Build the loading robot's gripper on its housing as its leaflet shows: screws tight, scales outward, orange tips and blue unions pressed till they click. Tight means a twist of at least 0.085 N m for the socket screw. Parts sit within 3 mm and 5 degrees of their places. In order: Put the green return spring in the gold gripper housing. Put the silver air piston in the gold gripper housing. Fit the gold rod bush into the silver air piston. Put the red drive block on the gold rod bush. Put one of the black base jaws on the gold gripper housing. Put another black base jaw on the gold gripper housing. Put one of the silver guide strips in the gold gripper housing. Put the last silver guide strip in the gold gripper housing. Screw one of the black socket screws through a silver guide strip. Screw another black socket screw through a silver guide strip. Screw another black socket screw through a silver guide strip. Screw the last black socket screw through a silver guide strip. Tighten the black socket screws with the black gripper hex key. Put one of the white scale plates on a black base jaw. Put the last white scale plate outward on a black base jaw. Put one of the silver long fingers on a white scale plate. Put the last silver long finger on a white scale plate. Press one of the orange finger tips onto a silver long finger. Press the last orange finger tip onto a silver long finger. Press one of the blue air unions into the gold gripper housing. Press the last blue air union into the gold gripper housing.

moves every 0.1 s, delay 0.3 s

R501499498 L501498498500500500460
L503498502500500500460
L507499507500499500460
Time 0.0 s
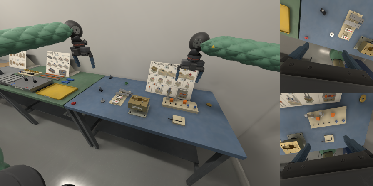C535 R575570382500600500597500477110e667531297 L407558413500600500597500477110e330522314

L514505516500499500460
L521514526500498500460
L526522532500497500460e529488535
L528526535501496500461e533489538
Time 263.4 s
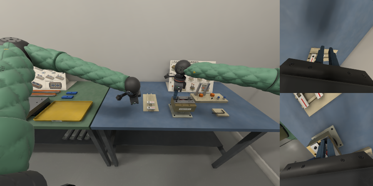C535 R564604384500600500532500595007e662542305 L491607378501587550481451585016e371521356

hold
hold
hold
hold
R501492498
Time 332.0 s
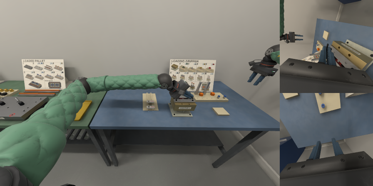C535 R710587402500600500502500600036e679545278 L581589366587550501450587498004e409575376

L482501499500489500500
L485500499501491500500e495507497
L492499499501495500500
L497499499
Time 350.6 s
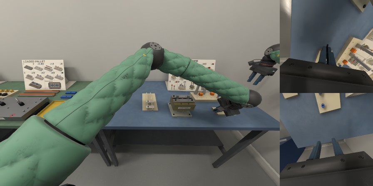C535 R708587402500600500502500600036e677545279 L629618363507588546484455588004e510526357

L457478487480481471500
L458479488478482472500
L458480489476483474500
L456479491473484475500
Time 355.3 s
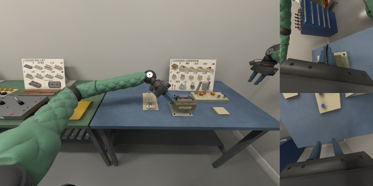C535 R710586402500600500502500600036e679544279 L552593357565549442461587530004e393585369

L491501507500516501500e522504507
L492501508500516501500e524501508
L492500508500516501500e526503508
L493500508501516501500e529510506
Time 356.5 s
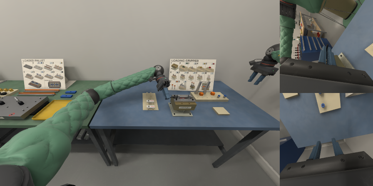C535 R710586402500600500502500600036e679544278 L545593365521549415484587547004e416595373

hold
L500499497501494499500
L502498494501488499500
L502494494500490500500
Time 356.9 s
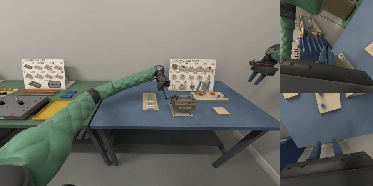C535 R710586402500600500502500600036e679544279 L545593366518549415485587547004e418594373

L501490496500495500500
L500486497
L501484496502499500500e506492504
L514485489507500500500e517485508
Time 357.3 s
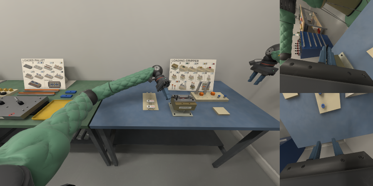C535 R710586402500600500502500600036e679544278 L546592364528550418480587545004e414595372

L529489483513501501500e531481511
L542497483518502501500e544478513
L549504489521502501500e550476512
L551509494523502502500e553473510
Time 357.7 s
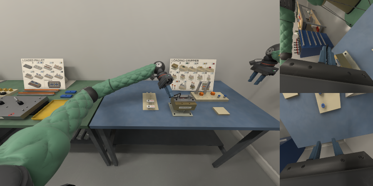C535 R710586402500600500502500600036e679544278 L551586361529555422479583551004e415591373

L550512496525502503500e555470507
L550514498527503503500e558468505
L550515501528504503500e559467501
L549516503529504505500e562468497
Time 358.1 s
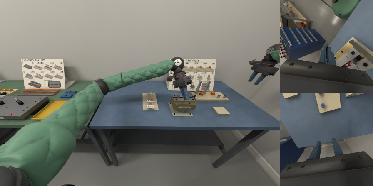C535 R710586402499600500502500600036e679544278 L572589356524578443479562576004e434579378

L549515503529505506500e563467493
L548519504528505506500e565471489
L548518506527505506500e566472484
L547520508526505507500e567478479
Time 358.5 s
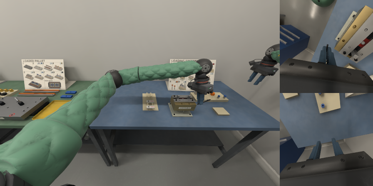C535 R709587402500600500502500600036e679544278 L595597357515597479482524595004e459564379

L546520509525505508500e569481474
L544523510524504508500
L542526512522504507500
L533530515518504507500
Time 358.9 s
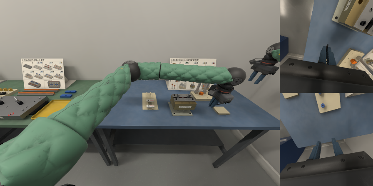C535 R709585402500600500502500600036e678543278 L614603359506599512488488599004e486549373

L523530516515503505500
L511525511509501503500
L502517505
L498509501501500500500
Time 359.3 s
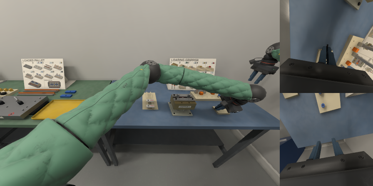C535 R709585402499600500502500600036e677543279 L633617366495589545499455589004e510545361

L498504499
hold
hold
hold
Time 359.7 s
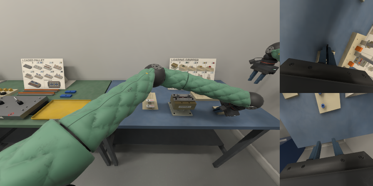C535 R708585402500600500502500600036e678543279 L635624368493586550500450587004e515549358

L498499500
hold
hold
L499498499500500500512
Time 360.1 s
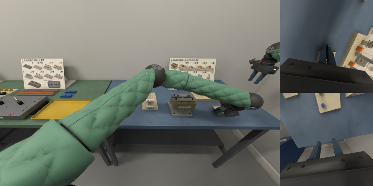C535 R709585402500600500502500600036e677543279 L635625368493586550500450587004e515549358

hold
hold
hold
hold
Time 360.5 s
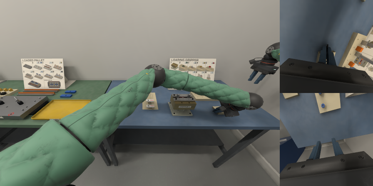C535 R709585402500600500502500600036e678543279 L635625368493586550500450587014e515549358

hold
L499493496
L498486491500500499500
L493477482499498498500
L486471475498494497500
L474469474497491495500
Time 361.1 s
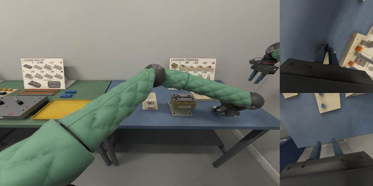C535 R709585402500600500502500600036e678543279 L635623367493586550500450587016e515549358

L462471478497489493500
L455476485496487493500
L452479490495486493500e463500519
L449481493495485493500e459501519
